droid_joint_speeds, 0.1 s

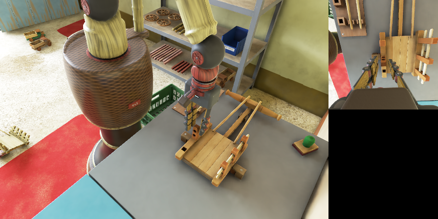R joints -6 11 34 102 0 32 -96, 522 49 105, 0 0 -100, 98 20 0, 33. Torso joints 256. Base. Camera 856 -344 689, -56 43 -71, 61 79 0

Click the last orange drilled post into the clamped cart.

[-0.14, -0.31, -0.10, 0.18, -0.02, 0.22, 0.15, 0.72, 0.000, 0.000, 0.000, 0.00]
